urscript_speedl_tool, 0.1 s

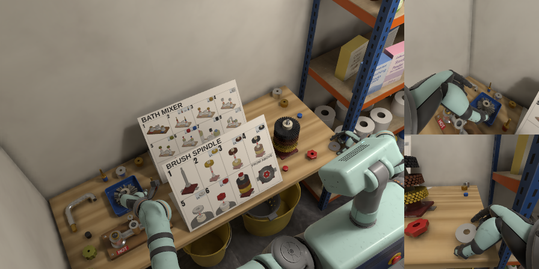R 443 1337 958, -72 69 -10, -13 0 99, 42, tips 13 2 104, 13 76 106, 6 36 62. L -319 1086 631, -2 66 75, 100 0 3, 41, tips 13 -2 104, 12 -76 106, 5 -37 62. Base. Camera 1347, -7 78 62, 100 9 0

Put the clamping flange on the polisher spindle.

speedl(in_tool([0.001, 0.001, 0.005, 0.00, 0.00, 0.00]), a=5) # right
rq_move(130) # right
set_thumb([0.002, 0.031, 0.000]) # right
set_index([0.006, -0.027, 0.000]) # right
set_middle([0.000, 0.000, 0.000]) # right
speedl(in_tool([0.000, 0.000, 0.000, 0.00, 0.00, 0.00]), a=5) # left
rq_move(125) # left
set_thumb([0.000, 0.000, 0.000]) # left
set_index([0.000, 0.000, 0.000]) # left
set_middle([0.000, 0.000, 0.000]) # left
set_base([0.000, 0.000, 0.00])
